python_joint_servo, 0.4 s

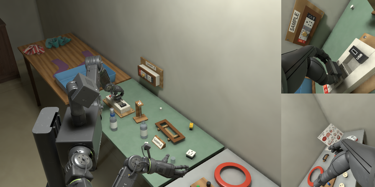R joints 57 75 -34 139 49 -65 133, 494 -212 406, 58 72 -37, 75 -65 -9, 81, tips 13 -10 103, 18 89 104, 3 90 105, -11 90 102, -24 88 86. L joints 6 119 -89 94 124 21 -1, 156 742 99, -12 29 -95, -81 -58 -7, 40, tips 13 -13 105, 19 -65 105, 5 -65 105, -8 -36 47, -18 -35 42. Torso joints 708. Base. Camera 384 -1130 1378, -3 83 -56, 100 1 -4
right.servo_j([0.994, 1.316, -0.602, 2.421, 0.861, -1.126, 2.330])
right.gripper.move(0.081)
right.move_thumb(0.013, -0.010, 0.103)
right.move_index(0.018, 0.089, 0.104)
right.move_middle(0.003, 0.090, 0.105)
right.move_ring(-0.011, 0.090, 0.102)
right.move_little(-0.024, 0.088, 0.086)
left.servo_j([0.102, 2.083, -1.546, 1.635, 2.161, 0.362, -0.024])
left.gripper.move(0.040)
left.move_thumb(0.013, -0.013, 0.105)
left.move_index(0.019, -0.065, 0.105)
left.move_middle(0.005, -0.065, 0.105)
left.move_ring(-0.008, -0.036, 0.047)
left.move_little(-0.018, -0.035, 0.042)
torso.move(0.708)
base.move(0.000, 0.000, 0.000)

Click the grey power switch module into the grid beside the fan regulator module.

left.servo_j([0.105, 2.059, -1.557, 1.624, 2.136, 0.377, -0.030])
left.gripper.move(0.025)
left.move_thumb(0.014, -0.036, 0.100)
left.move_index(0.019, -0.053, 0.104)
left.move_middle(0.004, -0.053, 0.102)
left.move_ring(-0.009, -0.037, 0.047)
